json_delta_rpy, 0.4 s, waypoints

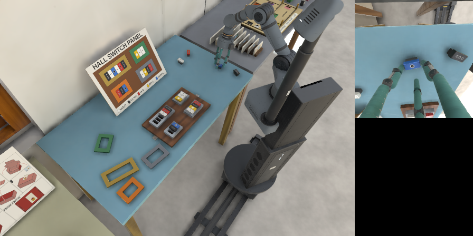R 512 154 986, -19 22 -96, -35 -93 -14, 57. Base. Camera -592 906 2219, 53 -22 -82, -36 -93 1

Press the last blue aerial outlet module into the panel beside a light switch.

{"arm": {"position": {"x": 0.2, "y": 0.4, "z": 0.9}, "rotation": {"roll": 0.0, "pitch": -0.2, "yaw": -0.6}, "grip": 0.31}, "base": {"forward": -0.1, "left": 0.0, "turn_left": 0.0}}
